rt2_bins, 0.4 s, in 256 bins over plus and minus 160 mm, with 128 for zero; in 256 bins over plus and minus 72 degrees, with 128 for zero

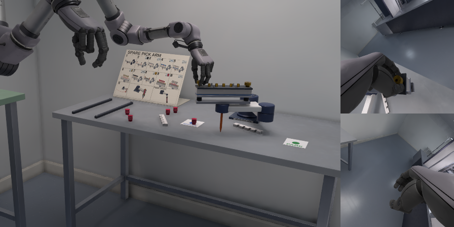R 480 -320 408, 1 0 -100, 100 -1 1, 32, tips 15 23 124, 23 71 125, 5 71 125, -11 40 66, -27 37 59. L 488 399 235, 0 1 -100, -87 49 1, 19, tips 15 -30 124, 22 -63 125, 5 -65 125, -12 -43 56, -28 -40 51. Base. Camera 1105 -1107 564, -43 86 -28, 89 45 3

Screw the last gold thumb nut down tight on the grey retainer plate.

0 128 128 128 128 128 128 169 128 128 128 128 128 128 128 128 128 128 128 128 128 128 128 127 129 128 128 128 51 243 128 128 128 128 128 128 128 128 128 128 128 128 128 128 128 128 128 128
